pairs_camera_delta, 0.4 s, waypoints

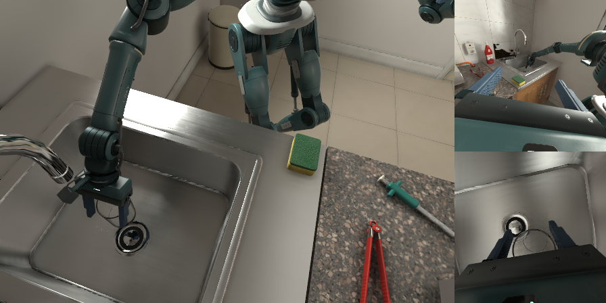R -290 156 642, -18 83 54, -96 -26 9, 74. L 515 -308 568, -92 34 -21, -40 -70 59, 110. Camera 1367, 7 -54 -84

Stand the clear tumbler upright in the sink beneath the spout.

R: position x=+0 y=+0 z=+0 grip=+28
